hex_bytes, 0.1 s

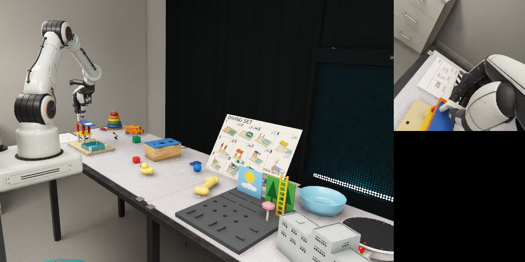R -675 393 1862, -2 100 2, -66 -3 75, 7, tips 21 52 176, 34 80 178, 9 82 177, -15 61 79, -31 59 72. Base. Camera 587, 1 25 97, 100 -3 0

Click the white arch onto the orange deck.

7FA7FE81180380281DFFF800800800800800800800800800800800800800800800800800800
